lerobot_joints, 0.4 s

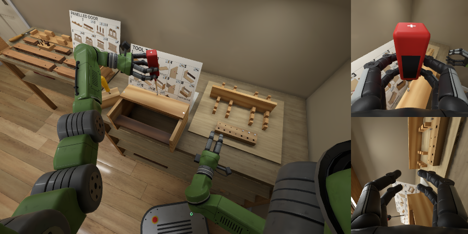R joints -51 -65 51 93 -55 -95 -51, 382 -219 938, 86 -49 -14, -12 6 -99, 34, tips 19 -24 147, 18 25 147, -18 25 146, -18 -25 147. L joints 5 40 31 29 114 -121 51, 666 8 1103, 0 -94 -33, -100 0 1, 35, tips 19 25 146, 18 -25 145, -18 -25 145, -18 26 146. Torso joints 726. Base. Camera 104 -10 1560, 55 -7 -83, -13 -99 0
{"right_j1.pos": -50.8, "right_j2.pos": -65.0, "right_j3.pos": 50.5, "right_j4.pos": 93.1, "right_j5.pos": -55.3, "right_j6.pos": -95.1, "right_j7.pos": -51.4, "right_grip.pos": 27, "right_thumb_x.pos": 18.9, "right_thumb_y.pos": -24.5, "right_thumb_z.pos": 146.6, "right_index_x.pos": 18.4, "right_index_y.pos": 25.3, "right_index_z.pos": 146.6, "right_middle_x.pos": -18.4, "right_middle_y.pos": 25.1, "right_middle_z.pos": 146.5, "right_ring_x.pos": -18.4, "right_ring_y.pos": -24.6, "right_ring_z.pos": 146.5, "left_j1.pos": 4.6, "left_j2.pos": 40.5, "left_j3.pos": 31.2, "left_j4.pos": 29.3, "left_j5.pos": 113.6, "left_j6.pos": -121.2, "left_j7.pos": 51.1, "left_grip.pos": 27, "left_thumb_x.pos": 18.8, "left_thumb_y.pos": 25.3, "left_thumb_z.pos": 146.3, "left_index_x.pos": 18.4, "left_index_y.pos": -25.3, "left_index_z.pos": 145.2, "left_middle_x.pos": -18.4, "left_middle_y.pos": -25.0, "left_middle_z.pos": 144.7, "left_ring_x.pos": -18.4, "left_ring_y.pos": 25.6, "left_ring_z.pos": 146.2, "t1.pos": 725.7, "forward.pos": 0.0, "left.pos": 0.0, "turn_left.pos": 0.0}

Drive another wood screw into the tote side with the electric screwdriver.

{"right_j1.pos": -50.9, "right_j2.pos": -65.0, "right_j3.pos": 50.5, "right_j4.pos": 93.1, "right_j5.pos": -55.3, "right_j6.pos": -95.2, "right_j7.pos": -51.4, "right_grip.pos": 27, "right_thumb_x.pos": 18.9, "right_thumb_y.pos": -23.9, "right_thumb_z.pos": 146.4, "right_index_x.pos": 18.4, "right_index_y.pos": 25.5, "right_index_z.pos": 146.5, "right_middle_x.pos": -18.4, "right_middle_y.pos": 25.7, "right_middle_z.pos": 146.6, "right_ring_x.pos": -18.4, "right_ring_y.pos": -25.3, "right_ring_z.pos": 146.6, "left_j1.pos": 4.6, "left_j2.pos": 40.4, "left_j3.pos": 30.0, "left_j4.pos": 29.1, "left_j5.pos": 112.9, "left_j6.pos": -120.5, "left_j7.pos": 49.2, "left_grip.pos": 16, "left_thumb_x.pos": 18.2, "left_thumb_y.pos": -13.4, "left_thumb_z.pos": 125.5, "left_index_x.pos": 17.4, "left_index_y.pos": 24.7, "left_index_z.pos": 114.2, "left_middle_x.pos": -19.4, "left_middle_y.pos": 24.9, "left_middle_z.pos": 112.7, "left_ring_x.pos": -19.4, "left_ring_y.pos": -24.4, "left_ring_z.pos": 116.2, "t1.pos": 725.8, "forward.pos": 0.0, "left.pos": -0.3, "turn_left.pos": 0.0}
